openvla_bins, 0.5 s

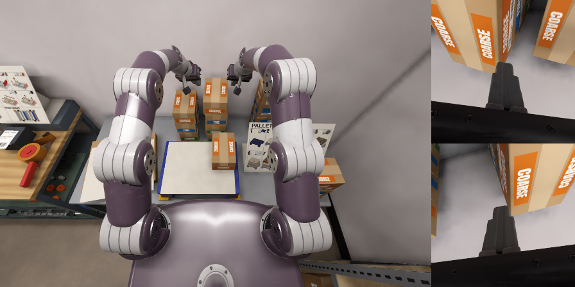R 82 -285 812, -16 1 99, -99 -5 -16, 0. L -82 -287 818, 32 4 95, -95 -3 32, 0. Base. Head 0 58. Camera 942, 0 -53 -85

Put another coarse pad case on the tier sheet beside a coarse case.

129 139 145 128 128 128 0 127 137 145 128 128 128 0 128 128 128 128 128
